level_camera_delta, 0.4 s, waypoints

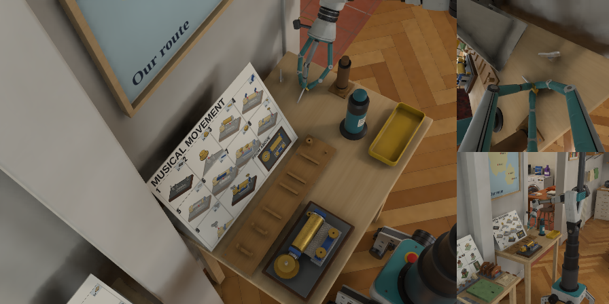R 82 1314 896, -33 74 -58, 36 67 65, 8, tips 0 -8 198, 9 4 198, -12 5 198. Base. Camera 2134, -10 88 46, 99 12 0

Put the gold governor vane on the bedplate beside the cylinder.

R500470501500500500492t500501500i493498498m508498498 B500500500
